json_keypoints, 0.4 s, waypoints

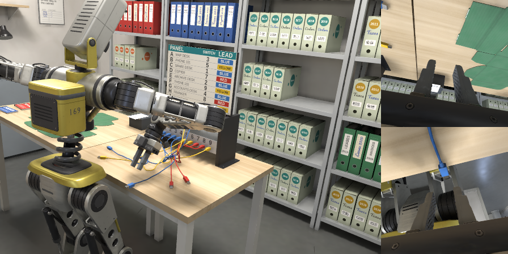R 166 -166 85, -56 12 -82, -20 -98 -1, 29. L 379 378 185, 49 -9 -87, 18 98 0, 29. Base. Camera -805 -940 647, 84 46 -30, 50 -86 7
{"right": {"points": [233.4, -180.5, 183.1, 170.7, -142.3, 85.1, 161.0, -190.1, 84.8]}, "left": {"points": [320.0, 389.1, 289.0, 383.3, 402.5, 185.0, 374.6, 354.5, 185.0]}, "base": [0.0, 0.0, 0.000]}

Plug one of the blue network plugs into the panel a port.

{"right": {"points": [206.5, -173.8, 118.7, 142.4, -138.1, 20.6, 134.6, -186.3, 20.3]}, "left": {"points": [319.8, 389.3, 288.9, 383.1, 402.6, 185.0, 374.4, 354.6, 185.0]}}
